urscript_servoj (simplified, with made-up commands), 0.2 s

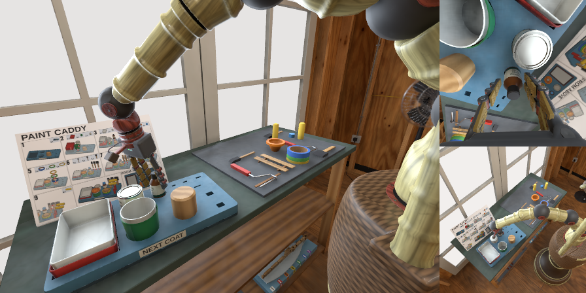R joints -60 41 22 64 -18 57 114, 449 582 936, 19 -17 -97, 69 73 1, 57. Torso joints 265. Base. Camera -153 516 1278, 89 -24 -38, -27 -96 -4
servoj([-1.0455, 0.7156, 0.3908, 1.1162, -0.3089, 0.9862, 1.9840])
rq_move(144)
set_torso([0.265])
set_base([0.000, 0.000, 0.0000])

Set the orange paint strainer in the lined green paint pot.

servoj([-1.0462, 0.6692, 0.3688, 1.1250, -0.2973, 1.0432, 1.9636])
